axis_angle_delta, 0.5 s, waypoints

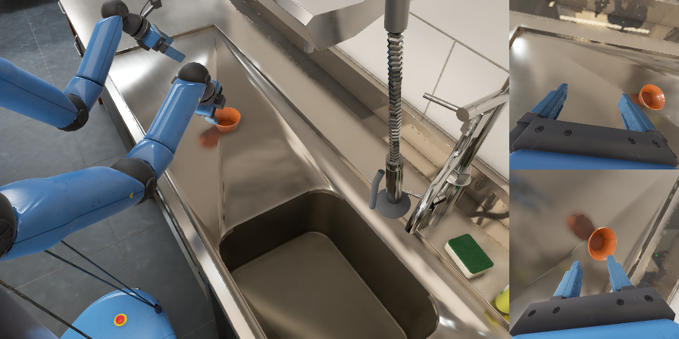R 602 248 364, 35 31 -88, 66 59 47, 47. L 593 529 425, 67 0 -74, -2 -100 -1, 94. Camera 250 -597 1155, 32 57 -76, 87 -50 0

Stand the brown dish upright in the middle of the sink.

right position: 0.1 0.0 -2.8
left position: 0.1 0.0 -2.8
